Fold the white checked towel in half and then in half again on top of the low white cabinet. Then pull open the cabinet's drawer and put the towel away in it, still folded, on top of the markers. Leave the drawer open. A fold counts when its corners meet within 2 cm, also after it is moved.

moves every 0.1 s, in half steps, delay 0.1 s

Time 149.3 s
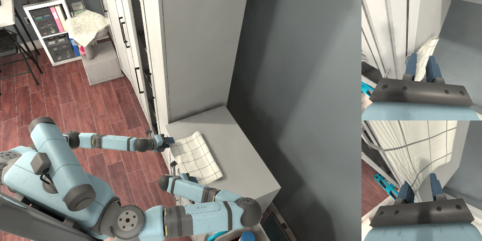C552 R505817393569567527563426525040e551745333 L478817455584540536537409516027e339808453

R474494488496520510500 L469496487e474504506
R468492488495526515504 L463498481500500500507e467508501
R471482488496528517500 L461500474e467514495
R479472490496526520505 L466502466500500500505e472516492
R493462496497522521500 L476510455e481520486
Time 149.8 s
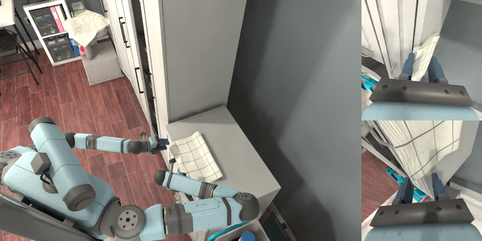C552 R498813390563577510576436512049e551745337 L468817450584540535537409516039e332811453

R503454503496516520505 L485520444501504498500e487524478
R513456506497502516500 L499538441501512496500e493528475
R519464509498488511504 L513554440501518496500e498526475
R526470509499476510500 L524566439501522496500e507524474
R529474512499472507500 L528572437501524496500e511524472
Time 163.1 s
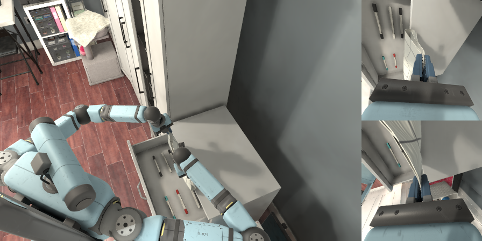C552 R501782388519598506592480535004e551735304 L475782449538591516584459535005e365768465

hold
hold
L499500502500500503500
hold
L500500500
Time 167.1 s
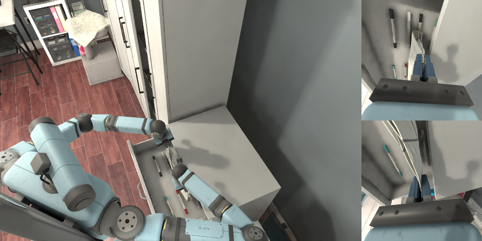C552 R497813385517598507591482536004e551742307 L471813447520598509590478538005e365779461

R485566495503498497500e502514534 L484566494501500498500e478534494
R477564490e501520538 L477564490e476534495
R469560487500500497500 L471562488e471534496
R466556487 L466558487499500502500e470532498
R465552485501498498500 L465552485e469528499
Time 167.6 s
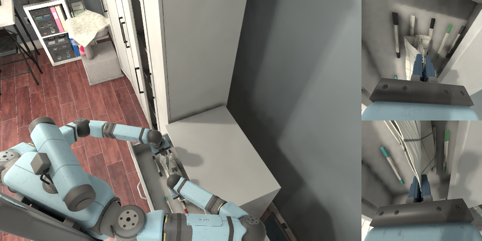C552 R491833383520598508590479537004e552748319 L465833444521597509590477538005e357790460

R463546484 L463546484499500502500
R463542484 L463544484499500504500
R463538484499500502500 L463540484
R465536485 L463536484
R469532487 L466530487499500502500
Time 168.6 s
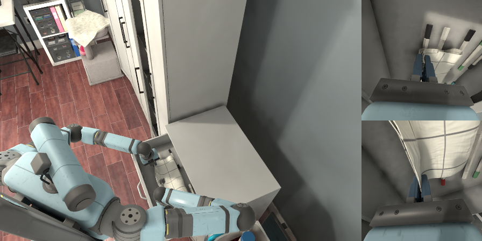C552 R476849376519598508590479538004e549762334 L450848438519598508590479538005e344800459

hold
hold
R504492501 L503496503e507490504
R509482502500498503500 L509486505500500503500
R516468506498498506500 L516472506499500504500
R522456508496500507500e510458467 L523458510
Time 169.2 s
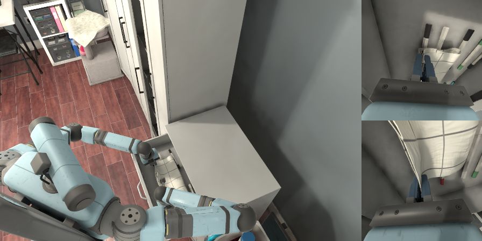C552 R477846377517598508590481538004e550758330 L451846439518598508590480538005e346798459

R528442511496500507500 L529444512499500504500
R531434513498500509500 L534436513
R534430513498500509500 L535430512e537460509
R534430513498498506500 L534430513499500502500
R535428515497498503500 L535426515
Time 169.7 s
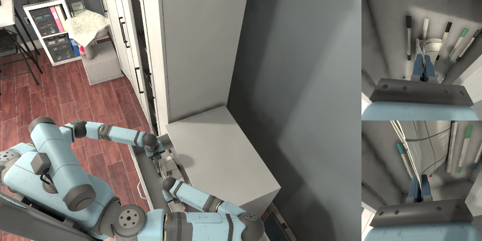C552 R486829380510599505592489538004e552747315 L460830442516598507591483538005e356788461

R535426515497500503500 L537426516
R535426515 L535428515
R537432516499500502500 L535432515e536456502
R537448516500500500500 L538446514
R538466517501500498500 L538464517
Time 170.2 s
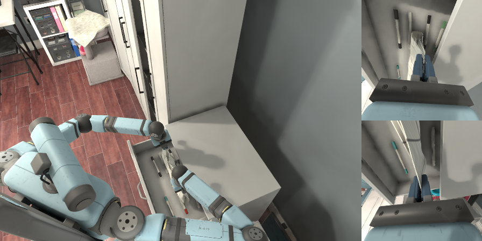C552 R495809384508600504592492539004e551741304 L470810446515599507591483538005e366778461

R537486516502500494500 L537484516
R531498513502500494500 L531498513
R523504510502500494500 L521506510
R515506507 L513506506
R506504502 L507504504
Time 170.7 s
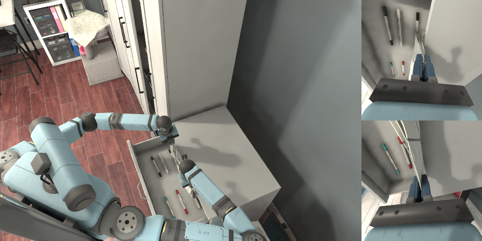C552 R503807387512599505591487538004e550741302 L477808449515599506591483538005e372775459

hold
hold
hold
hold
hold
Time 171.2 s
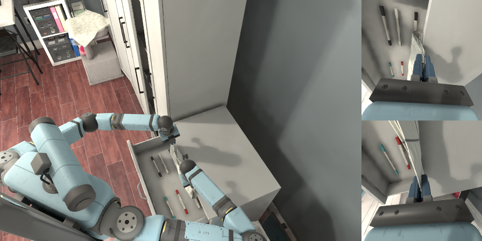C552 R504807388512599506591487538004e551741302 L478808450515599507591483538005e372775458

hold
hold
hold
hold
hold
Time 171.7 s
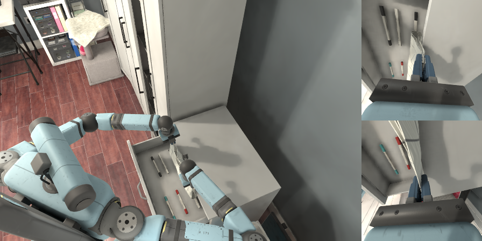C552 R504807388512599505591487538004e551741302 L478808450515599507591483538005e372775458

hold
hold
hold
hold
hold
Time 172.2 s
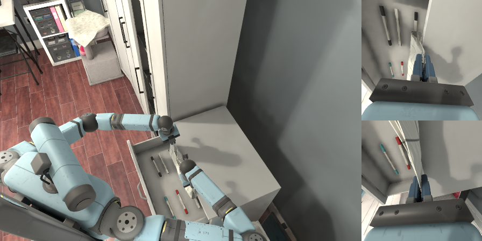C552 R504807388512599506591487538004e551741302 L478808450515599507591483538005e372775458

hold
hold
hold
hold
hold
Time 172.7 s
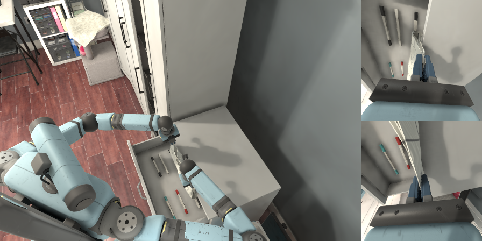C552 R504807388512599506591487538004e551741302 L478808450515599507591483538005e372775458

hold
R502506501 L500504500
R502514501e500498506 L500512500500502503500
R497524500e503498508 L497520497499502504500
R491530498497500503500e502502513 L491526495498500506500
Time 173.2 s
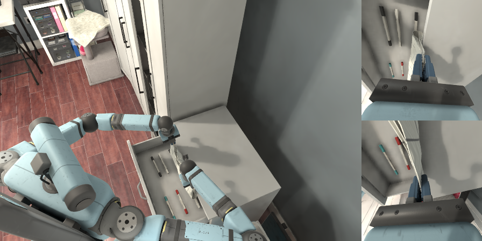C552 R504809388512599505591487538004e551741303 L478810450514599506591484538005e373775457

R481530491498500506500e502506513 L480528493496500507500
R469528487498498506500 L468528488496500507500
R459532483496498507500 L459532483495500509500
R455536482496500510500 L456536480496500510500
R453540481496500510500 L455540482495500512500
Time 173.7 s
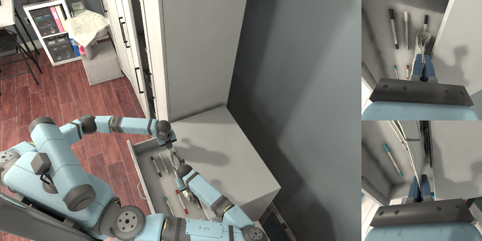C552 R496818385507600503592493539004e551743308 L470818446508600503592492538005e367781458

R455544479496500510500 L453544481495500512500e472522505
R453546481495500512500 L452546479494500513500e475520505
R452546479494500513500 L452546479493500515500
R453546481493500515500 L453548481493500518500
R455546479493500518500 L455546482493500518500
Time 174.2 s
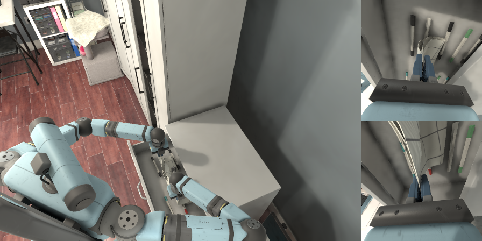C552 R483831379496600498592504538004e552748316 L457831441496600498592505538005e360788459

R456546480493498518500e501518527 L458546482494500516500
R459544483494498516500e499518528 L459544483494500516500
R465542485494500516500e499518523 L464542487494500516500
R471538488495500515500 L469538489493500515500
R475534489495500512500 L474536488494500513500
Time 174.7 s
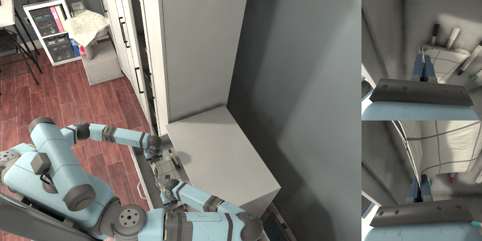C552 R473842375482598492590519538004e551753322 L447842437482598493591519537005e357793458

R478532492495500512500 L478532489495500512500
R484524494496500510500 L484524494498500509500
R490516494498500506500 L490516496498500506500
L494508498
hold
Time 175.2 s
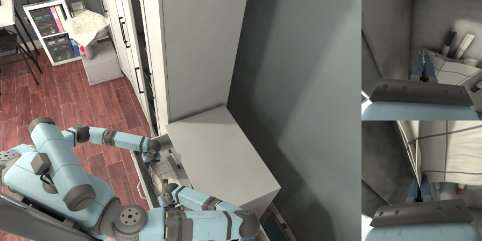C552 R468850373474596489588529537004e551757326 L442849435473596489588529537005e355797456

hold
R500500500
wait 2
R502500501501500496500 L504502501502500494500
R505500504504500490500 L506502502505500488500
R507500504507500485500 L509502502507500485500
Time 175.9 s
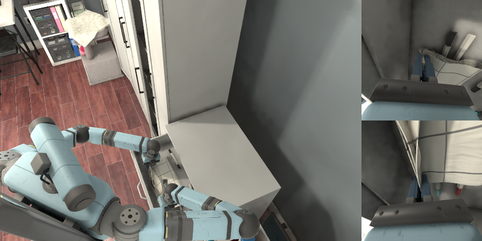C552 R468850373476597490589526538004e551757326 L442850435476597490589526537005e355797456

R510500504510502479500 L512502505510500479500
R512498505510502477500 L513500506510500477500
R510498506508500478500 L512500505510500477500e475500510
R509500505507500482500 L510502504509500481500e481498510
R506500502506500487500 L507502504507500485500
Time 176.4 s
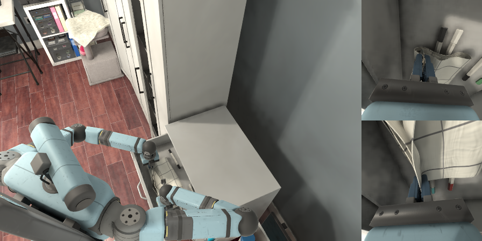C552 R471850374496600499592504538004e550759329 L445850436496600498592504538005e349798458

R504498501504500493500 L506500502
hold
hold
hold
hold
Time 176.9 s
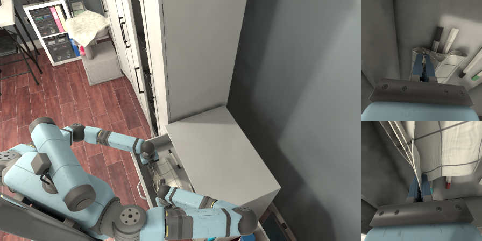C552 R471849374499600500592501538004e550760329 L446849436499600500592501538005e349798458

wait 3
R500500500498500499510 L500500500500500497510
R500498500498500499520 L498500499500498497520
L497498500500498500500
R498494499499498502526 L499494502499500502512
R497486497499498504500 L498486499499500504500
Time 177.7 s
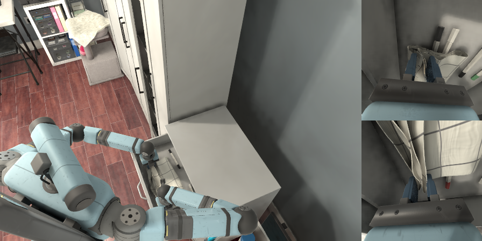C552 R471849374500600499592501538034e550759330 L445849436500600500592500539035e348798459

R496476499496500507506e505478494 L496476499498500506505
R494464498494500513500 L494462498495500509500
R493452499493500518505 L491452498494500513506
R502442501493500518500 L497440497495500512500
R513434506494500513505 L504432501498500509505
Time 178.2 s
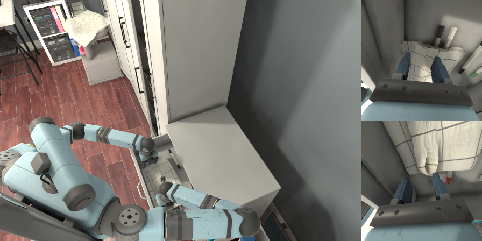C552 R470841374490599495592511538047e551754326 L444841436493600496592508539048e350795460

R528424511495500512500 L512424505500500503500e521462513
R541416517496500510505 L519416509501500498505e521456516
R548412521495500509500 L523412510501500496500e521440521
R548414521495500509500 L522414508501500496500e522428524
R538430517498500506500 L518430507e517442517
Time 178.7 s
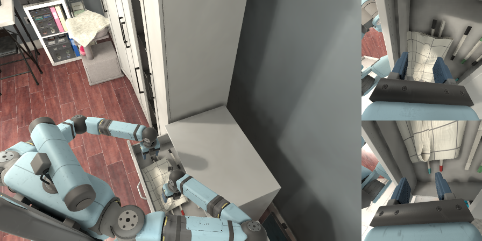C552 R480817378478597490589524538057e551742307 L448817437492600496592509539058e357779465

R526452512499500504500 L512452505501500498500e514456512
R515476507 L507476504e506472508
R506494502499500502503 L503492503498500499503e499488504
R500500500
hold
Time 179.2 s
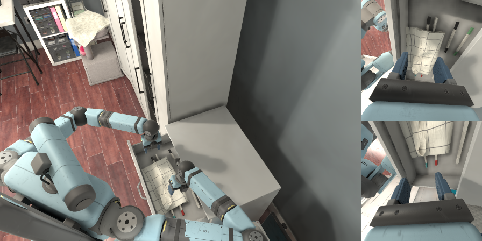C552 R485808380475596489589528537060e551741304 L451808438493600496592508539060e358773467

hold
hold
R500524500501500496486
R500550497502500494460
R497574495504500493466
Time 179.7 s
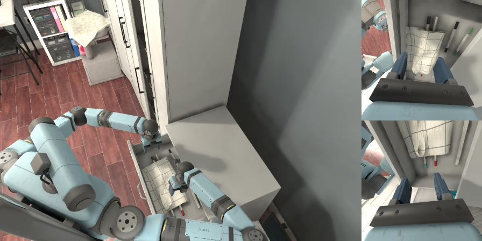C552 R485813380477597490589525538031e551742306 L451808438493600496592508539061e358773467

R495592493504500490469
R497594495504502490500e504518538
R498586496504502493500
R497570497
R498558499
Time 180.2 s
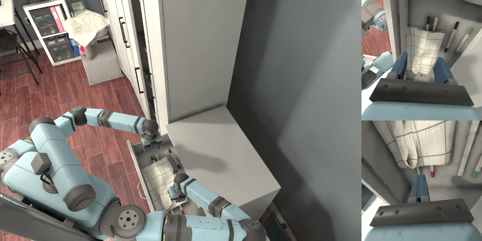C552 R484837378484598493591518537000e552748315 L451808438493600496592508539061e358773467

R500550500
R498548499
R493538496500500503500
R488526495499500504500
R482514493496500507500
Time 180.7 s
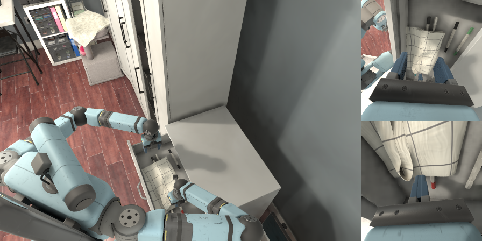C552 R482848378482598492591520537000e551753320 L451808438493600496592508539061e358773467

R477504490495500509500
R472500486496500510500
R469500487496500510500
R471502488496500510500
R469502489496500510500
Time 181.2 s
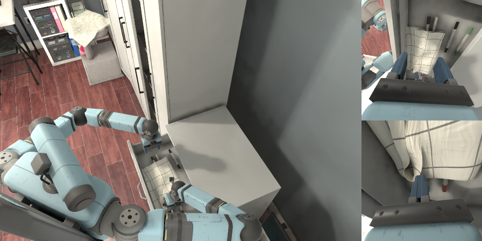C552 R475849375473596489588529536000e551755321 L451808438493600496592508539061e358773467

R469504489496500510500
R471506491495500509500e500504518
R477504493496500507500
R485502495
R493502496
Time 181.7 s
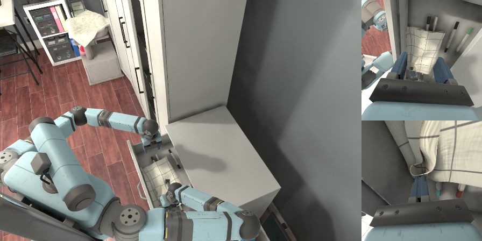C552 R468850372466593486586536535000e551757325 L451808438493600496592508539061e358773467

hold
R500500500499500502500
hold
hold
hold
R509498505503500497500
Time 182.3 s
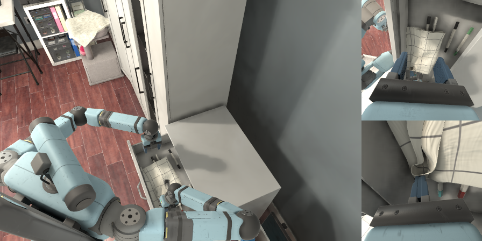C552 R468850372466593485586537535000e551757325 L451808438493600496592508539061e358773467

R522494511504498493500
R534492519505498488500
R543492524506500487500
R540494530506500490500
R534498537505500491500
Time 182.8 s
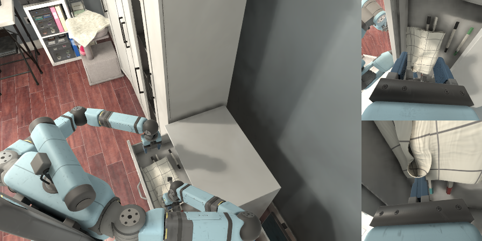C552 R474849376473596489588529537000e551755323 L451808438493600496592508539061e358773467

R517500544502500494500
R499500547
R489502541500500497500e495502551
R482502530
R478500513500500500500
